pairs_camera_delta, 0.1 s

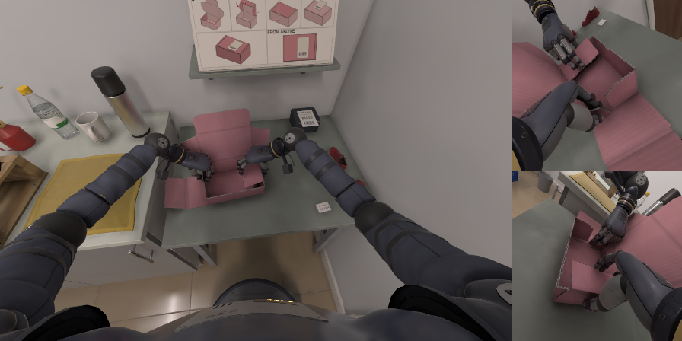R -12 7 741, -16 56 82, -99 -14 -10, 68, tips 16 6 125, 24 88 125, 6 89 126, -10 40 66, -22 39 59. L -199 33 752, 0 58 81, -99 12 -8, 0, tips 14 -37 124, 24 -50 125, 6 -51 124, -10 -43 56, -22 -42 51. Base. Head -3 54. Camera 672, 0 -59 -81

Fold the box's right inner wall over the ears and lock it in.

R: position x=-3 y=+5 z=+4 rotation rx=+2.0 ry=+2.7 rz=-8.2 grip=-15 thumb thumb_x=+1 thumb_y=+3 thumb_z=+0 index index_x=+0 index_y=+0 index_z=+0 middle middle_x=+0 middle_y=-1 middle_z=-1 ring ring_x=+0 ring_y=+0 ring_z=-1 little little_x=+0 little_y=-1 little_z=+0 | L: position x=+0 y=+1 z=+1 rotation rx=-0.1 ry=+0.0 rz=+0.0 thumb thumb_x=+3 thumb_y=-19 thumb_z=-7 index index_x=-3 index_y=+10 index_z=-4 middle middle_x=-1 middle_y=+6 middle_z=-3 ring ring_x=+0 ring_y=+0 ring_z=+0 little little_x=+1 little_y=+0 little_z=+0 | base forward=+0 left=+0 turn_left=+0.0 | head pan=-0.1 tilt=+0.0
